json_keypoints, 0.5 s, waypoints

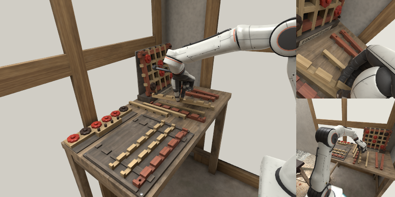R 634 -218 83, 0 1 -100, 5 -100 -1, 12, tips 22 51 176, 33 84 178, 9 84 178, -14 59 80, -31 59 73. Base. Camera 286 625 524, 50 -75 -44, -84 -53 -6
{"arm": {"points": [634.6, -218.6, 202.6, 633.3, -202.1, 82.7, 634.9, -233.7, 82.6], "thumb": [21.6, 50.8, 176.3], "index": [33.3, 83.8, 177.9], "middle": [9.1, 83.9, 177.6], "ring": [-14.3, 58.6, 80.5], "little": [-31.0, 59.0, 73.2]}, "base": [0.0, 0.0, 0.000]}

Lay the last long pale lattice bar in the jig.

{"arm": {"points": [643.9, -123.1, 203.5, 637.3, -110.9, 83.9, 645.6, -129.3, 83.3], "thumb": [25.3, 82.7, 163.8], "index": [30.4, 67.6, 172.1], "middle": [8.0, 68.3, 170.3], "ring": [-14.2, 60.2, 79.2], "little": [-30.7, 59.6, 71.9]}}
